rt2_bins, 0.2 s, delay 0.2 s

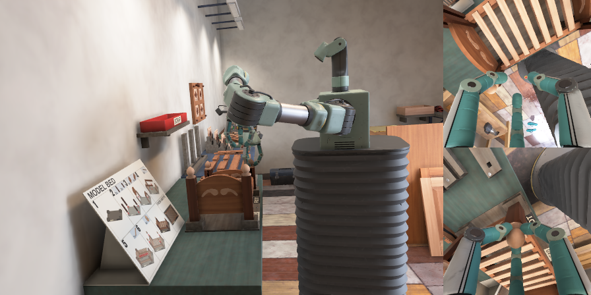R 411 -67 153, 1 2 -100, -64 77 1, 19, tips 0 -17 146, 13 7 144, -19 9 145. L 387 206 300, 2 -6 -100, 18 -98 6, 38, tips 0 28 147, 23 -13 147, -23 -13 146. Base. Camera 81 1428 506, 29 -94 -17, -96 -28 -8

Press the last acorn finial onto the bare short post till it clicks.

0 129 128 136 128 128 128 229 128 113 136 146 138 140 109 138 139 129 128 128 128 128 128 186 128 128 128 128 128 128 128 128 128 128 128 128
